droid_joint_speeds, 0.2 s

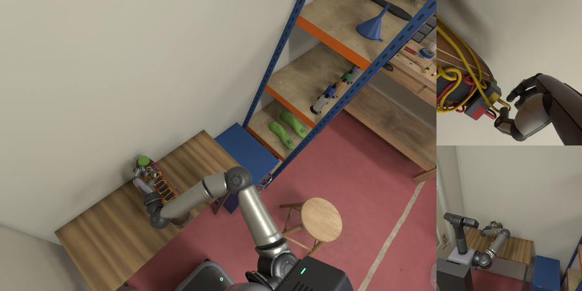R joints 106 21 56 102 7 93 -141, 615 -81 228, 60 -80 -4, 79 59 16, 5, tips 15 27 91, 15 52 92, 6 36 62, -9 34 56. Torso joints 784. Base. Camera 251 88 1043, 27 -46 -84, -68 -71 17

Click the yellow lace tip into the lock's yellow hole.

[0.14, 0.07, 0.05, 0.07, 0.19, -0.13, -0.40, 0.93, 0.000, 0.000, 0.000, 0.000, 0.000, 0.000, 0.000, 0.000, 0.000, 0.000, 0.000, 0.000, -0.005, 0.000, 0.000, 0.00]
